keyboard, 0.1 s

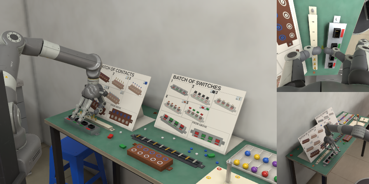R -246 689 1524, -5 100 -4, -69 -6 -72, 6, tips 0 -17 158, 30 115 165, 0 12 160, -30 114 166. Base. Camera 760, 0 35 94, 100 1 0

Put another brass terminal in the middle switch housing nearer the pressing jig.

> a11 f1 s8 x2
